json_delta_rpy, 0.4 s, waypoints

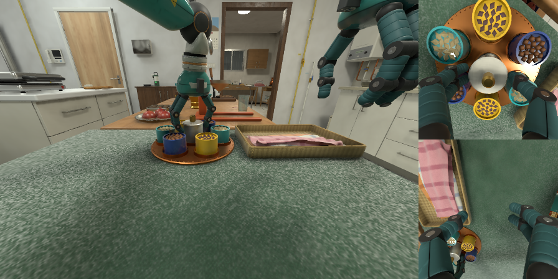R 424 -217 168, 0 0 -100, -100 -1 0, 71, tips 0 -45 145, 12 44 146, -12 44 147. L 595 46 64, 14 8 -99, 49 -87 0, 67, tips 0 43 146, 12 -42 147, -12 -41 146. Base. Head 0 22. Camera 190 0 181, 93 0 -38, 0 -100 0

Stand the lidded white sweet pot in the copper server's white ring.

{"right": {"position": {"x": 0.1, "y": 0.6, "z": -0.1}, "rotation": {"roll": -0.1, "pitch": -0.3, "yaw": 0.0}, "thumb": {"thumb_x": 0.0, "thumb_y": -0.3, "thumb_z": 0.0}, "index": {"index_x": 0.0, "index_y": 0.3, "index_z": 0.0}, "middle": {"middle_x": 0.0, "middle_y": 0.3, "middle_z": 0.0}}, "left": {"position": {"x": 0.8, "y": 0.5, "z": 5.4}, "rotation": {"roll": -0.1, "pitch": -0.4, "yaw": -0.5}, "grip": 0.56, "thumb": {"thumb_x": 0.0, "thumb_y": 1.3, "thumb_z": -0.1}, "index": {"index_x": 0.0, "index_y": -1.4, "index_z": -0.1}, "middle": {"middle_x": 0.0, "middle_y": -2.6, "middle_z": -0.1}}, "base": {"forward": -0.1, "left": -0.4, "turn_left": 0.0}, "head": {"pan": 0.1, "tilt": -0.1}}
